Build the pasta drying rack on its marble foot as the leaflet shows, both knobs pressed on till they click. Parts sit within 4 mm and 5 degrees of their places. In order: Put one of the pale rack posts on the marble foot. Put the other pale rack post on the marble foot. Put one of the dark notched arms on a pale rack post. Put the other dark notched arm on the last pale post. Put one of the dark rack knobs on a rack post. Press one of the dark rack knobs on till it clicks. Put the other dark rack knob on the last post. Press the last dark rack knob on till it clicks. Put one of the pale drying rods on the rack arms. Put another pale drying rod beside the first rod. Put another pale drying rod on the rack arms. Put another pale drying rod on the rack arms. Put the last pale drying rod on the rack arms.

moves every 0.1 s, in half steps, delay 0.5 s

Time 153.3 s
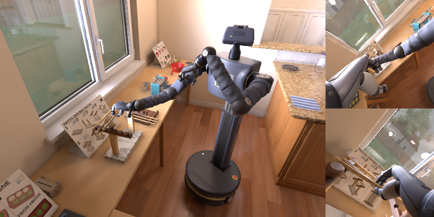C534 R421694525455586524418450526008t515535624i524557626m506558626r490542556l478542551e517677567 L539631520500600500587500452045t515483624i524423625m506423625r490460566l479461559e595628452

R502508506494500502500
R501508504492500502500
R501510502492500502500t500508498i499494498m500495498r500501500
R500510500492500502500
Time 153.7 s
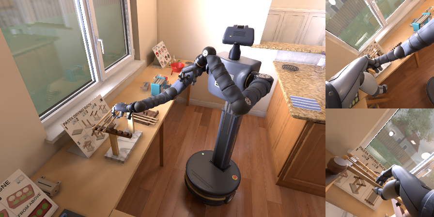C534 R421698525455586524417450526008t515535624i524557626m506558626r490542556l478542551e517678567 L539631520500600500587500452045t515483624i524423625m506423625r490460566l479461559e595628452

R499504498
hold
hold
hold
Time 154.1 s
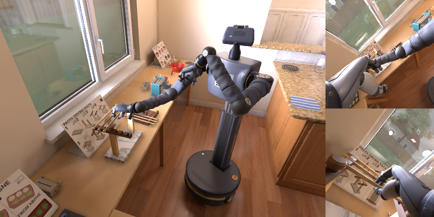C534 R421700526454586520418450528008t515535624i524557626m506558626r490542556l478542551e518680569 L539631520500600500587500452045t515483624i524423625m506423625r490460566l479461559e595628452

hold
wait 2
Rt500504499i499497499m500498499
Rt499500500i500499500m500499500
Rt500498500i500502500m500502500
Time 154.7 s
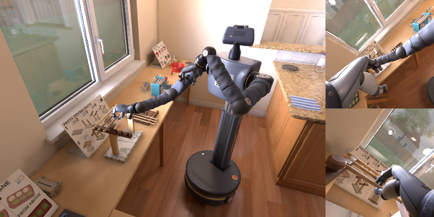C534 R421701526453587518419450530008t515534625i524557626m507557626r490543556l478542551e519681570 L539631520500600500587500452045t515483624i524423625m506423625r490460566l479461559e595628452

Rt500497500i500503500m500503500
Rt500496500i500504500m500504500
R502496499t500495500i500507500m500506500r500499502l500499501
R510474497t501497500i500505500r500498504l501497503e496498506
R517450501500498500500t501499500r500499503l500499504
R513436525500486500500r500499506l500499503
R502434552501474497500l500501504
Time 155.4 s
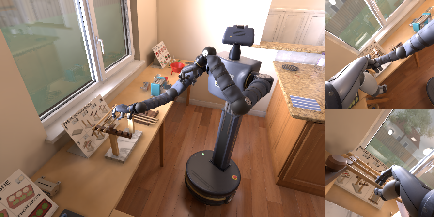C534 R421701526453587518419450530012t514532625i524559626m507559626r490543556l478542551e519681570 L539631520500600500587500452045t515483624i524423625m506423625r490460566l479461559e595628452

R489442575503466495500r500499505l501499504
R481452584503464495500r500500502
R477458585501462496500r500500502l501499502
R479460583501462496500l500500501e482490607
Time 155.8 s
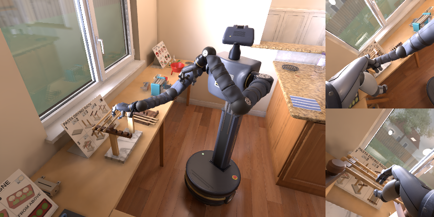C534 R423695525453586517419450529022t515528625i524565626m507565626r490541559l478540554e518681571 L539631520500600500587500452045t515483624i524423625m506423625r490460566l479461559e595629452

R485470583503460495500
R492482585503460495500
R503498585501462496500
R514512586500462494500
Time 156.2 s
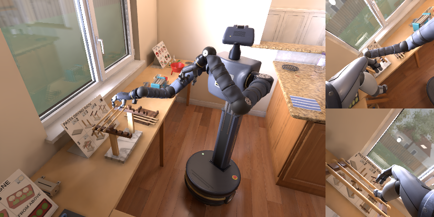C534 R422683539453588508413452509022t515528625i524565626m507565626r490540565l479539558e516685588 L539631520500600500587500452045t515483624i524423625m506423625r490460566l479461559e595629452

R524530585500462494500
R531544582501462496500
R540558577501462496500
R547566573501464496500
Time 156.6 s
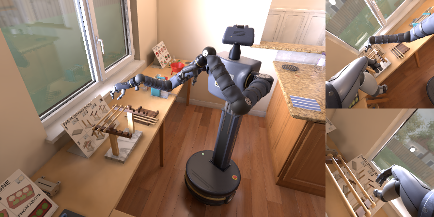C534 R418677556455589496412455483022t515528625i524565626m507565626r490540566l479539559e513683611 L539631520500600500587500452045t515483624i524423625m506423625r490460566l479461559e595628452

R552574567502468493500e559496571
R552578563503472495500
R552582557501474496500
R554582554501474496500
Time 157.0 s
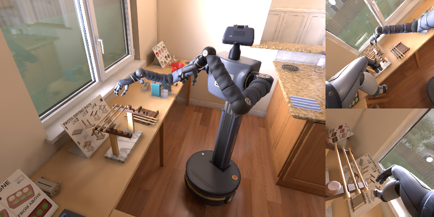C534 R422681572460591486418458462022t515528625i524565626m507565626r490540566l479539559e520680636 L539631520500600500587500452045t515483624i524423625m506423625r490460566l479461559e595628452

R554584554501474496500
R554584554501474496500
R555584551503474497500
R555582551503474497500
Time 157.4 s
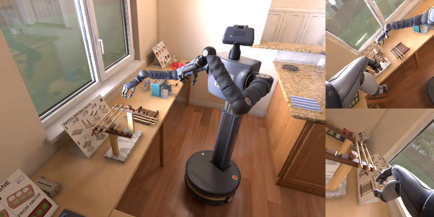C534 R432696587467592478429461442022t515528625i524565626m507565626r490540566l479539559e533679653 L539631520500600500587500452045t515483624i524423625m506423625r490460566l479461559e595629452

R552582548501476497500
R546582544501478497500
R538578532501480497500
R526570521501486497500
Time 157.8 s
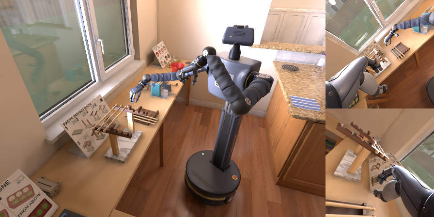C534 R444713599474593473440463429022t515528625i524565626m507565626r490540566l479539559e544683657 L539631520500600500587500452045t515483624i524423625m506423625r490460566l479461559e595629452

R513554508501492497500
R502536499
R499518496
hold
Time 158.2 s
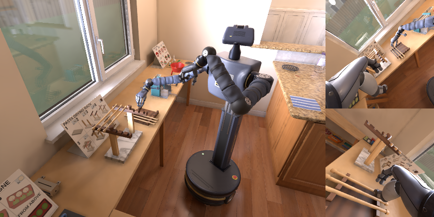C534 R455731610481593470453464419022t515528625i524565626m507565626r490540566l479539559e551688655 L539631520500600500587500452045t515483624i524423625m506423625r490460566l479461559e595629452

hold
hold
hold
R497516497
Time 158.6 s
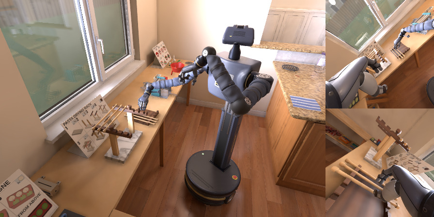C534 R460744613485594468460465415022t515528625i524565626m507565626r490540566l479539559e550691652 L539631520500600500587500452045t515483624i524423625m506423625r490460566l479461559e595628452

R496534493
R496540489
R494536489503500501500
R497530490
R498522494
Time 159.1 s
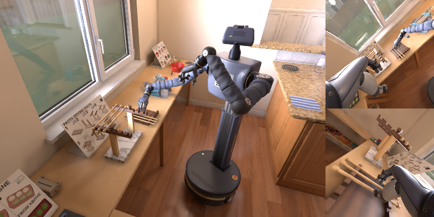C534 R460746613485594469460466415022t515528625i524565626m507565626r490540566l479539559e550691651 L539631520500600500587500452045t515483624i524423625m506423625r490460566l479461559e595628452

R499512498
hold
hold
hold
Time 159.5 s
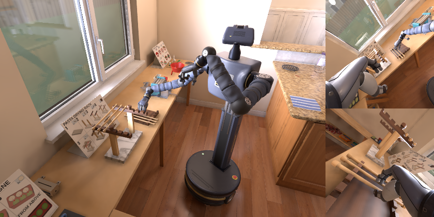C534 R459754611485594469460466415022t515528625i524565626m507565626r490540566l479539559e547694647 L539631520500600500587500452045t515483624i524423625m506423625r490460566l479461559e595628452

Rt500506500i500493500m500494500
hold
Rt500506499i500493499m500494499
Rt500506499i500493499m500494499
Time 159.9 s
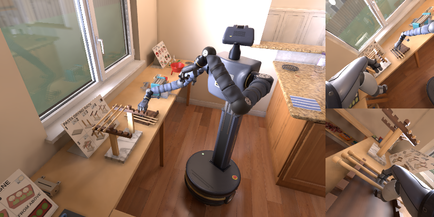C534 R459757610485594470460466415022t515528625i524565626m507565626r490540566l479539559e546695645 L539631520500600500587500452045t515483624i524423625m506423625r490460566l479461559e595628452

Rt500501500i500498500m500494500
Rt500502499i499498499m499499499
Rt501507497i499497498m499499498r500500498l500500499
Rt501510497i499496498m499498498r500500497l501500497
R500492500r500500497
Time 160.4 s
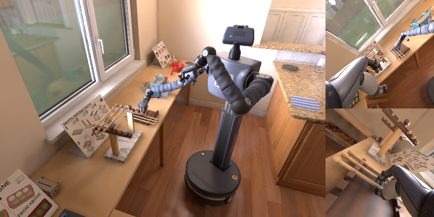C534 R459757610485594470460466415011t515534625i524559626m507559626r490540566l479539559e546695645 L539631520500600500587500452045t515483624i524423625m506423625r490460566l479461559e595628452

R500476500i499495499m500496499r500500497l501501497
R500462500r500500497
R502456499m500496498r500500497l500500498
R502458499r500500497l500500498
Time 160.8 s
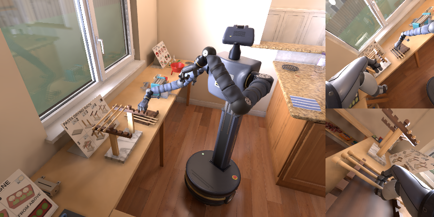C534 R459757610485594470460466415009t515533625i524557626m506558626r490540566l479539559e546695645 L539631520500600500587500452045t515483624i524423625m506423625r490460566l479461559e595628452

R500468500
R500482500r500501497l500501498
R500492500
hold
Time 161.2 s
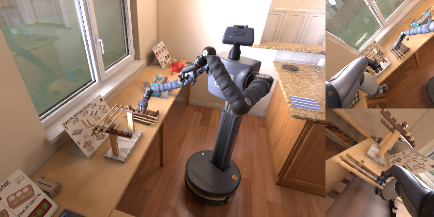C534 R458752611485594470460466415008t515535624i524557626m506558625r490540562l479540555e547694647 L539631520500600500587500452045t515483624i524423625m506423625r490460566l479461559e595628452

Rt500508498r499501499l500501499
hold
R504488492498502501500
R508466480498508501500r500501499e523494520
